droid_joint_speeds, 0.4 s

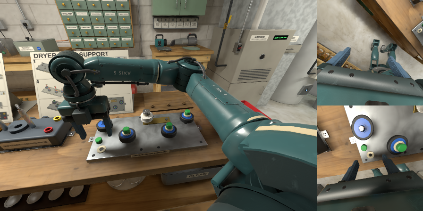R joints 96 24 -82 98 -83 100 -78, 438 -61 87, 0 0 -100, -46 -89 0, 68. L joints -6 132 44 106 141 -104 42, 309 271 302, 0 1 -100, 0 -100 -1, 110. Torso joints 256. Base. Head -37 34. Camera 100 -53 382, 66 -49 -56, -60 -80 0

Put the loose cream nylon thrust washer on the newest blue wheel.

[-0.05, 0.00, -0.02, 0.06, -0.03, -0.05, 0.05, 0.38, 0.00, 0.00, 0.00, 0.00, 0.00, 0.00, 0.00, 0.00, 0.000, 0.000, 0.000, 0.000, 0.00, 0.00]
